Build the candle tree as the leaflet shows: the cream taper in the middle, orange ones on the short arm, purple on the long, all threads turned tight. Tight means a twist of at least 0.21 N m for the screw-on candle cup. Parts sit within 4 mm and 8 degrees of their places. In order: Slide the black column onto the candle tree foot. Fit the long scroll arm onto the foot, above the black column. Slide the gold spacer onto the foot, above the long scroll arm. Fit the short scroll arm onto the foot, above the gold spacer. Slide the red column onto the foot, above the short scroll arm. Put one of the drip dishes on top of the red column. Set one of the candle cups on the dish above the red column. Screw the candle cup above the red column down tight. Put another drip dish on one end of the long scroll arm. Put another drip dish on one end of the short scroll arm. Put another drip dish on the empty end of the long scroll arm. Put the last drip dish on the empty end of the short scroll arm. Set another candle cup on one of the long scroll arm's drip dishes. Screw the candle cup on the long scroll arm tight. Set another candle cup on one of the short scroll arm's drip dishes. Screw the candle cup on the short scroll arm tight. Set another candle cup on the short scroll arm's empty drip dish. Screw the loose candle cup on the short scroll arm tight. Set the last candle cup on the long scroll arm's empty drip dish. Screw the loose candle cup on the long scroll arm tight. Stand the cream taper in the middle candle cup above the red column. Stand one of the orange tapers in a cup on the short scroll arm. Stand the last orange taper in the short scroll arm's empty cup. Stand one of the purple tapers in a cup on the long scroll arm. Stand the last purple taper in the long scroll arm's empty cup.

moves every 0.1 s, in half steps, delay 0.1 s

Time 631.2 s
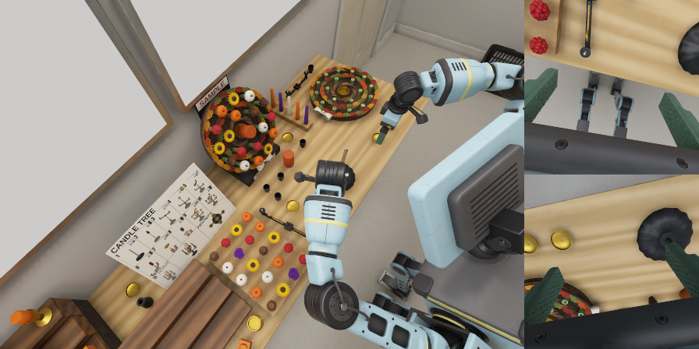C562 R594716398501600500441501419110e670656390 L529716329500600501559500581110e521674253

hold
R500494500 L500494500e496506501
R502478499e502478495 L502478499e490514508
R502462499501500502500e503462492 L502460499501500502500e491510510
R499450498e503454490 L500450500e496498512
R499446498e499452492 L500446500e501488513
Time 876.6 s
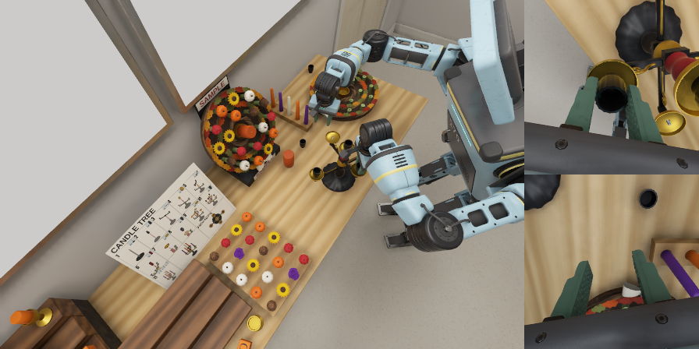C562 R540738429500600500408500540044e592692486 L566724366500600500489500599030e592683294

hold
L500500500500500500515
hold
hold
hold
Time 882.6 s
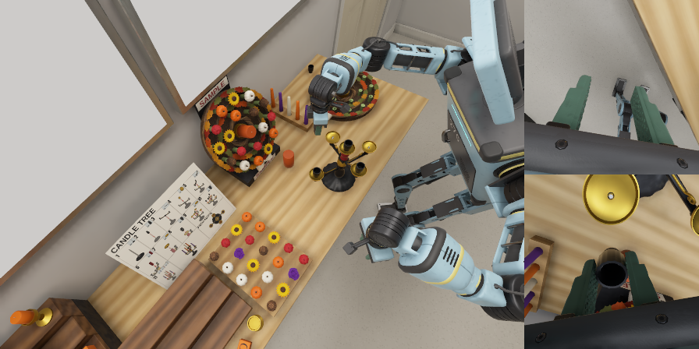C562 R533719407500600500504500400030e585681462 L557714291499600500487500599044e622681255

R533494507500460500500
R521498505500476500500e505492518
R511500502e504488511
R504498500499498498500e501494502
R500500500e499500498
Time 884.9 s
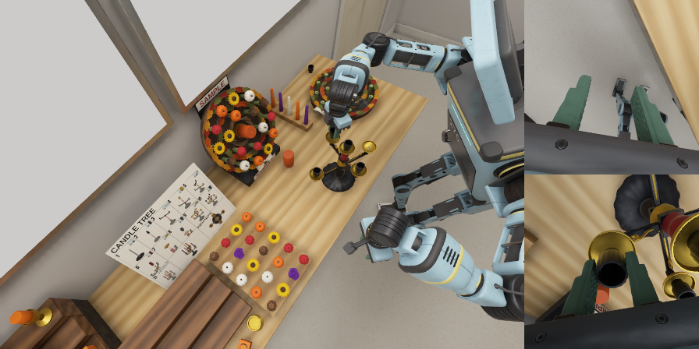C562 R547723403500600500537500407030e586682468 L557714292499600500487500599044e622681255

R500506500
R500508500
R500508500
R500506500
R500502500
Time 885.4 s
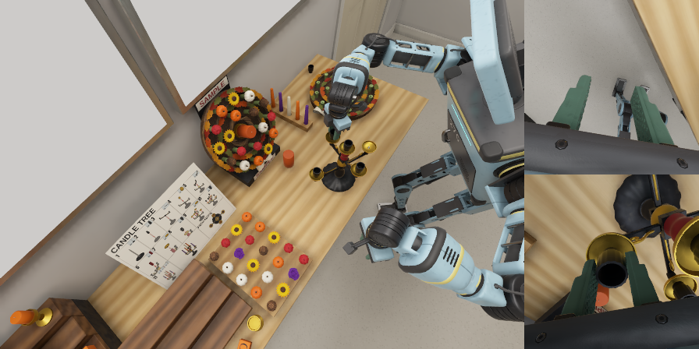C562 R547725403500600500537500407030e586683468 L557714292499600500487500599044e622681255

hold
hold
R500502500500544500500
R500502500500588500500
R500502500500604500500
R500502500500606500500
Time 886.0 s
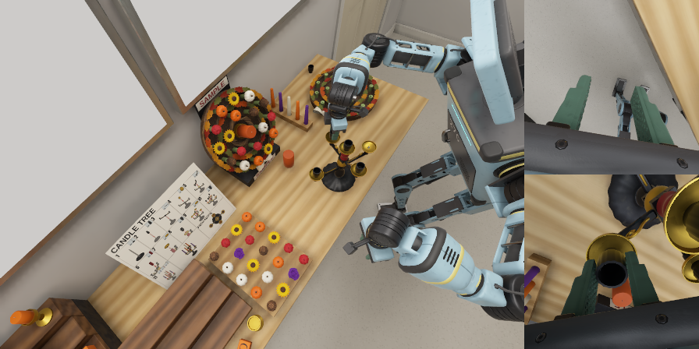C562 R547725403500600500495500400030e586683468 L557714292499600500487500599044e622681255

R500502500500606500500
R500502500500606500500e500494500
R500502500500606500500
R500502500500606500500
R500502500500606500500
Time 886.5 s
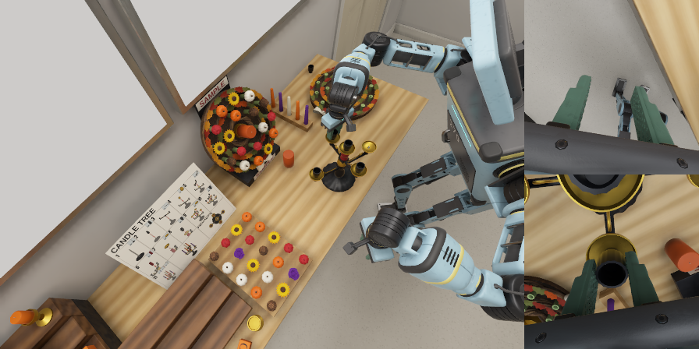C562 R547725403499600500413499451030e587682469 L557714291499600500487500599044e622681255

R502502499500604500500
R502502499499604498500e503488503
R502502499499604498500
R502502499500606500500
R502502499500606500500
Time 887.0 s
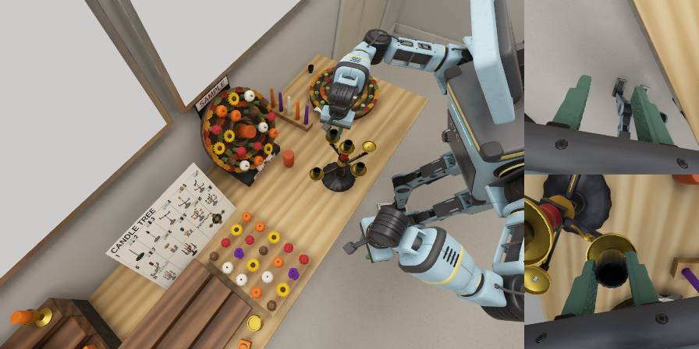C562 R547725403499600500411499546030e587680469 L557714292499600500487500599044e622680255

R502502499499606498500
R502502499499604498500
R502502499499604498500
R502502499499606498500
R502502499499606498500
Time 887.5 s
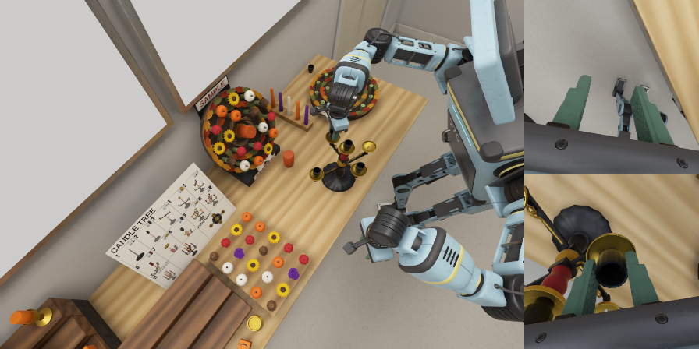C562 R547725403499600500492500600030e587678469 L557714292499600500487500599044e622680255

R502502499499604498500
R502502499499604498500
R501502497499604498500
R501502497500606500500e502490499
R501502497500606500500
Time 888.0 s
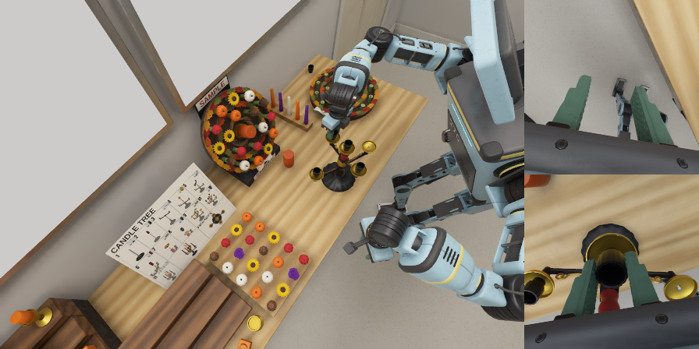C562 R547725403499600500580500561030e587677469 L557714292499600500487500599044e622680255

R501502497500604500500
R501502497500598500500
R501502497500560500500
R499502498500520500500
hold
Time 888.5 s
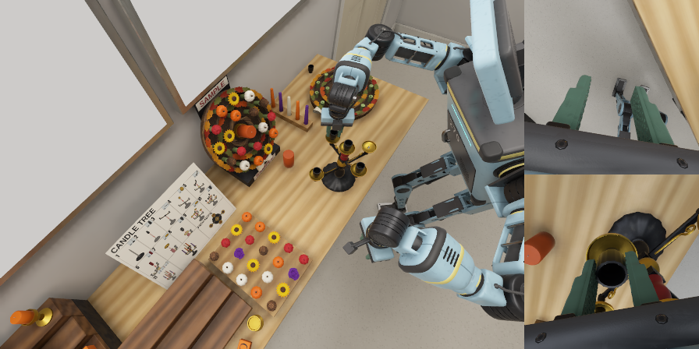C562 R547725403499600500599501488030e588675469 L557714292499600500487500599044e622681255

hold
R500500500500500500500
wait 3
R499500498500498500513
hold
R500500500500500500500
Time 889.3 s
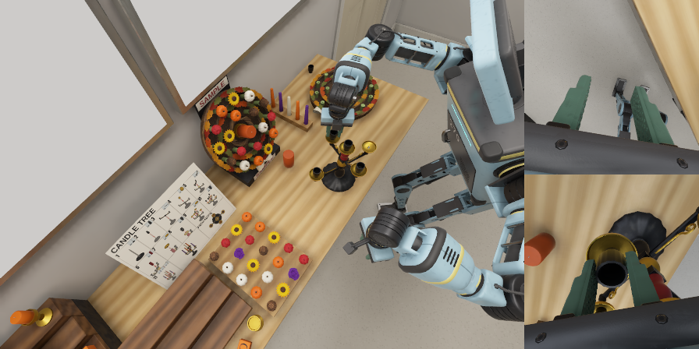C562 R547725403499600500599501488038e588675469 L557714292499600500487500599044e622681255

hold
R500500500500484500500
R500502500500440500500
R500502500500406500500
R500502500500394500500
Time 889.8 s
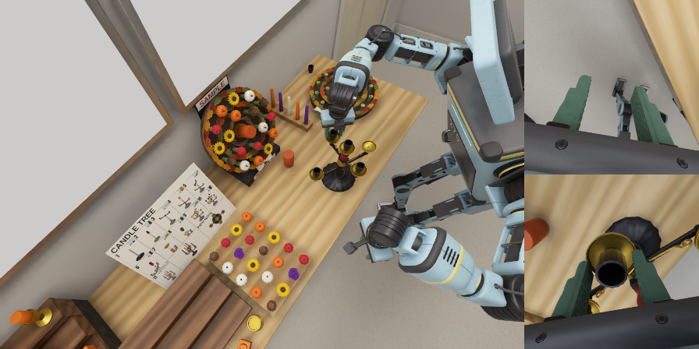C562 R547725403500600500598500518043e588676469 L557714292499600500487500599044e622681255

R500500500500392500500
R500500500500392500500
R500500500500392500500
R500500500500392500500
R500500500500392500500e500500500
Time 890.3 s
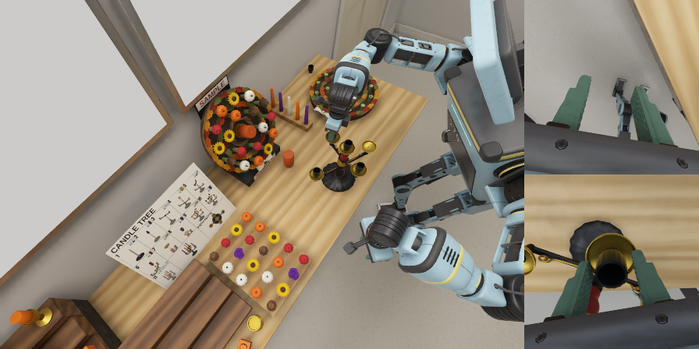C562 R547725403500600500536500593043e587679469 L557714292499600500487500599044e622681255

R500500500500392500500
R500500500498394501500
R500500500498392501500
R500500500500392500500
R502502499500394500500
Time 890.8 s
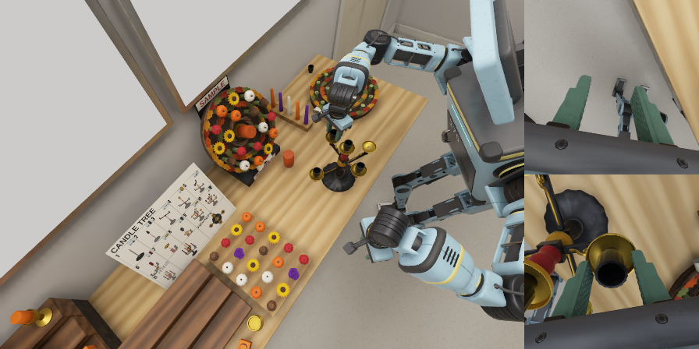C562 R547725403500600500438500579043e587680469 L557714292499600500487500599044e622681255

R502500499500392500500
R500500500501392502500
R500500500501392502500e499498498
R500500500500392500500
R500500500500392500500
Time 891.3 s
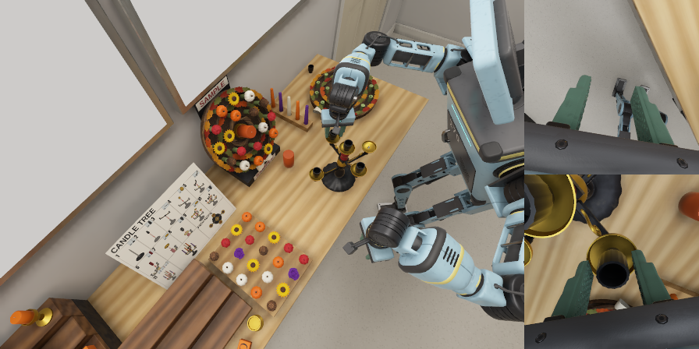C562 R548725403499600500401499488043e587681469 L557714292499600500487500599044e622681255

R500502500500392500500
R500500500500392500500
R498500501500394500500
R500500500500410500500
R500500500500452500500
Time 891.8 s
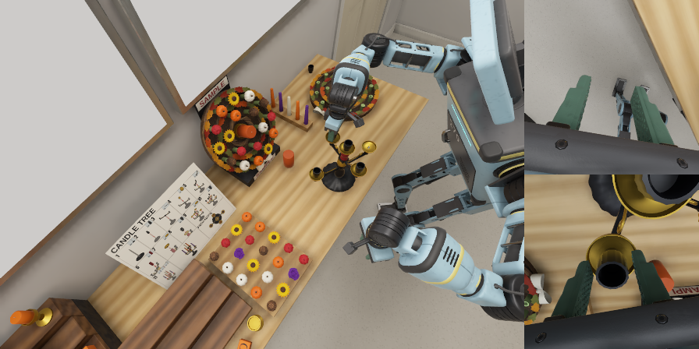C562 R547725403499600500457500410043e586683469 L557714292499600500487500599044e622681255

R500500500500486500500
R500500500500498500500
R500500500500500500460
R500500500500500500460
R500500500500500500465
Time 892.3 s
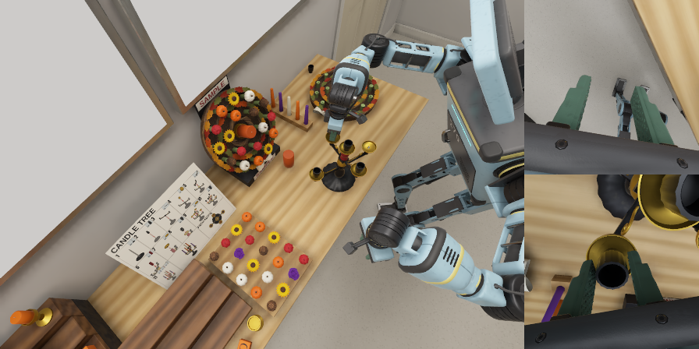C562 R547725403499600500470500405030e586683469 L557714292499600500487500599044e622681255

hold
R500500500500518500500
R500500500500560500500
R500500500500594500500e503488503
R501500502500606500500
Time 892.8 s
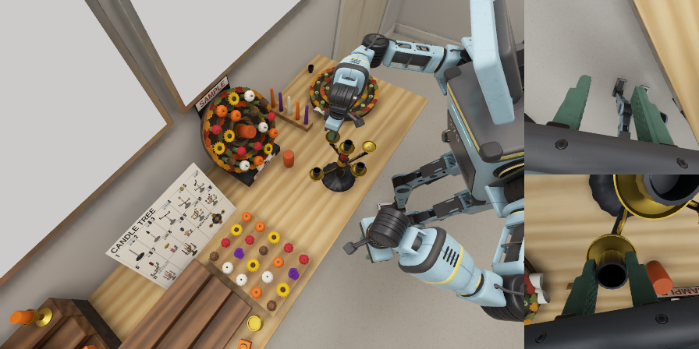C562 R547725403499600500443500418029e586683469 L557714292499600500487500599044e622681255

R501500502500608500500
R501500502499610498500
R501500502499610498500
R501500502500608500500
R501500502502608499500
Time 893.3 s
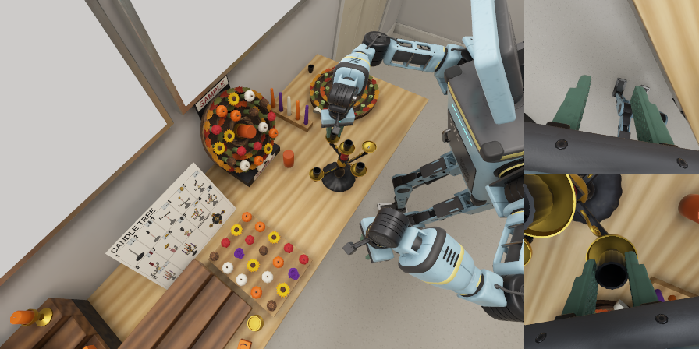C562 R547725402499600500400499507029e587682469 L557714291500600500487500599044e622680255

R501500502502610499500
R503500501500610500500
R503500501500608500500e500492500
R503500501499608498500
R503500501499608498500
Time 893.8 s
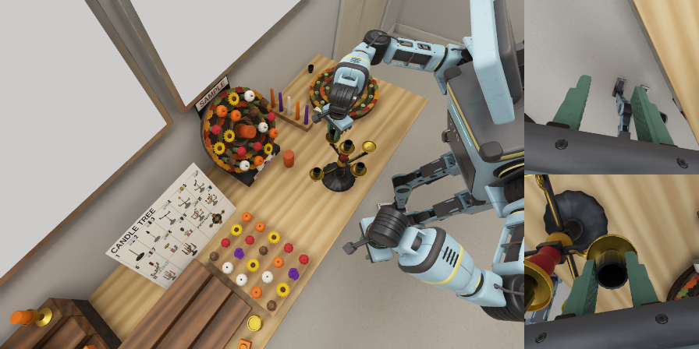C562 R547725403499600500465500594029e587680469 L557714291500600500487500599044e622681255

R503500501499608498500
R503500501499610498500
R502500499499608498500e502488499
R502500499499608498500
R502500499499608498500
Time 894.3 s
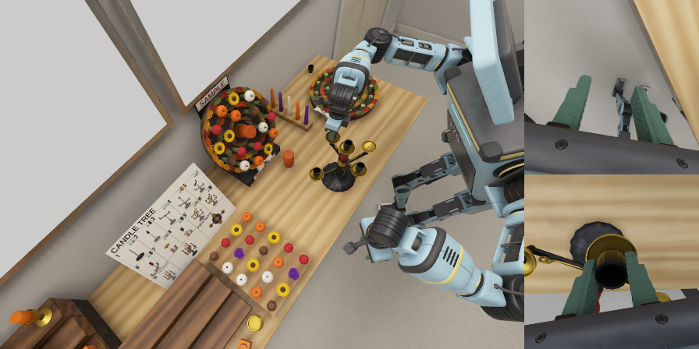C562 R547725403499600500554500584029e587678469 L557714292499600500487500599044e622681255

R502500499499610498500
R502500499500608500500
R502500499500608500500
R502500499500592500500
R502500499500550500500
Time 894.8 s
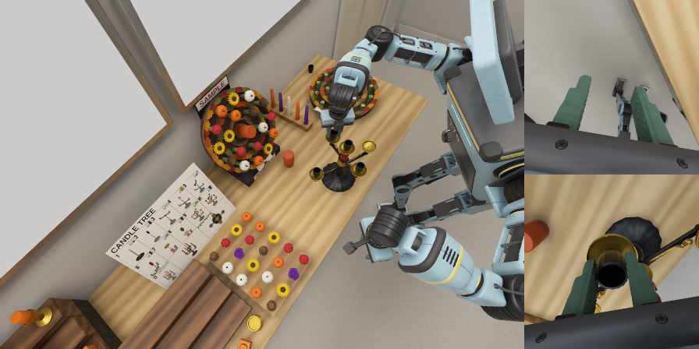C562 R547725403500600500600500498029e588676469 L557714292499600500487500599044e622681255

hold
hold
R501500497500500500514
hold
R500500500
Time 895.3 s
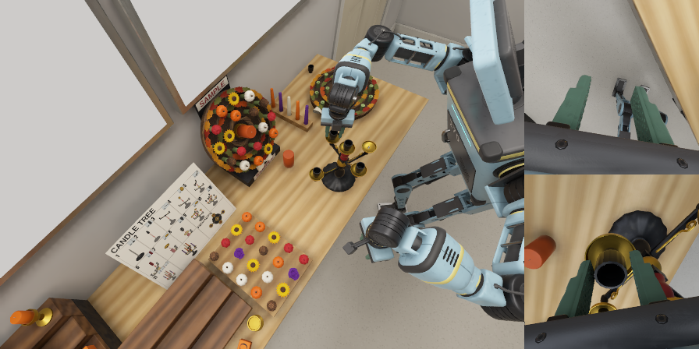C562 R548725402500600500599500484043e588676469 L557714292499600500487500599044e622681255

hold
R499500503500496500500
R500500500500464500500
R500500500500424500500
R500500500500404500500
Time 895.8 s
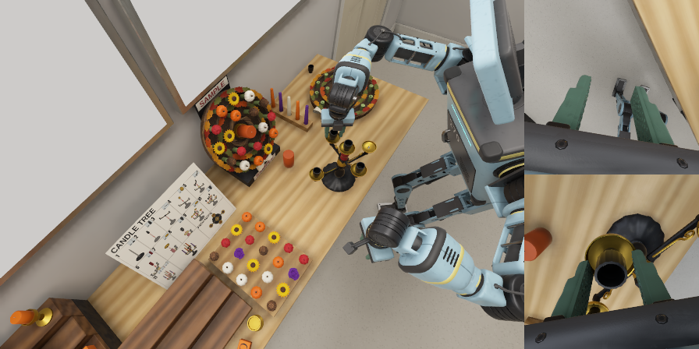C562 R548725403500600500599500513043e587677469 L557714292499600500487500599044e622681255

R500500500500400500500e501502502
R500500500500400500500
R500500500500398500500
R500500500500398500500
R500500500500398500500
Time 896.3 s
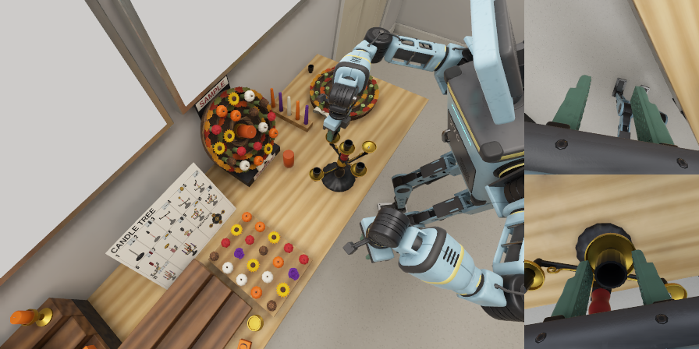C562 R548726403500600500554500584043e587678469 L557714292499600500487500599044e622681255

R500500500500398500500
R500500500498400501500
R500500500498400501500
R500500500500398500500
R500500500500398500500e499498498
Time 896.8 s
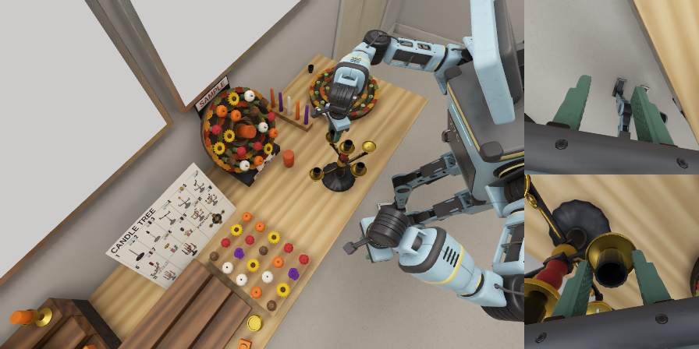C562 R548725403500600500462500592043e587680469 L557714292499600500487500599044e622681255

R500500500500398500500
R500500500501400502500
R500500500500400500500
R498500501500398500500
R498500501500398500500
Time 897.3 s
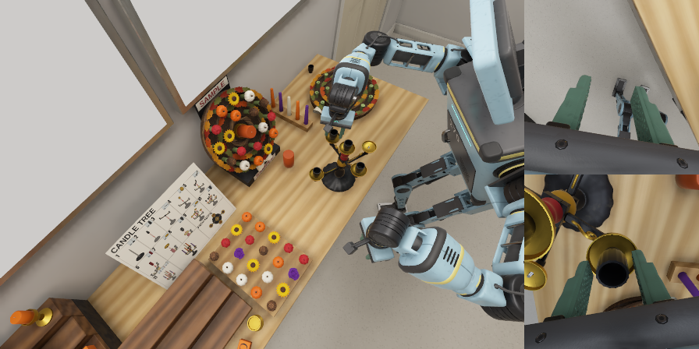C562 R547725403500600500401500511043e587682469 L557714292499600500487500599044e622681255

R500500500500400500500
R502500499500398500500
R500500500500398500500
R500500500500400500500e500500500
R500500500500400500500
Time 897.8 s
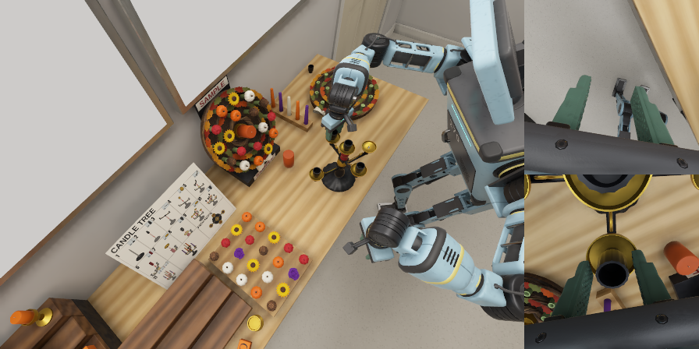C562 R547725403500600500427500431043e586683468 L557714292499600500487500599044e622681255

R500500500500398500500
R500500500500398500500
R500500500500402500500
R500500500500434500500
R500500500500474500500
